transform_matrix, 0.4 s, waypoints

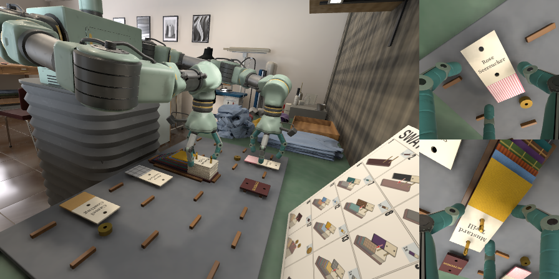R 434 24 66, 0 0 -100, 0 100 0, 74, tips 0 -47 147, 38 23 146, -37 23 146. L 606 218 50, 0 0 -100, 0 -100 0, 92, tips 0 54 147, 46 -27 147, -47 -27 147. Base. Camera 693 -482 330, -39 86 -34, 90 44 8
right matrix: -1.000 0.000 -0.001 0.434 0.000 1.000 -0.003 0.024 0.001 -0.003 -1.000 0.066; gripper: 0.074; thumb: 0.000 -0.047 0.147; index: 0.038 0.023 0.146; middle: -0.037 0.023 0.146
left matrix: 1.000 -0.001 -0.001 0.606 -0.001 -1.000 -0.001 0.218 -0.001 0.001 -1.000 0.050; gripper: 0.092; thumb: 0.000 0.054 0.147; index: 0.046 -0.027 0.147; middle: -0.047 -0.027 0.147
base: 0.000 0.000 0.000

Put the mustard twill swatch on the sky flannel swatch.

right matrix: -1.000 0.000 -0.001 0.433 0.000 1.000 -0.003 0.024 0.001 -0.003 -1.000 0.071; gripper: 0.079; thumb: 0.000 -0.051 0.147; index: 0.041 0.025 0.146; middle: -0.040 0.025 0.146
left matrix: 1.000 -0.001 -0.001 0.606 -0.001 -1.000 0.001 0.218 -0.001 -0.001 -1.000 0.050; gripper: 0.093; thumb: 0.000 0.055 0.147; index: 0.047 -0.027 0.147; middle: -0.047 -0.028 0.147
